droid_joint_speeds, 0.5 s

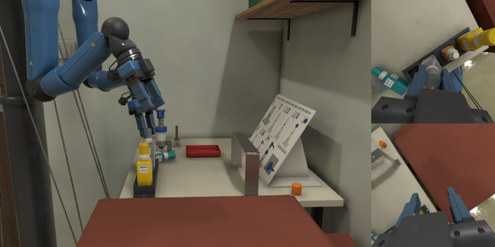R joints 25 -13 140 0 -97 0, 388 -359 320, 45 -22 -86, -42 -91 1, 56. L joints -49 -2 105 -1 -88 5, 347 -80 171, 19 -18 -97, -69 -73 0, 31. Torso joints 829. Base. Camera 449 -1266 466, 3 98 -22, 100 -3 -1

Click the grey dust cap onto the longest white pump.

[0.00, -0.01, 0.01, 0.00, 0.00, 0.00, 0.41, 0.00, -0.01, 0.08, 0.00, -0.07, 0.00, 0.77, 0.001, 0.000, 0.000, 0.000]
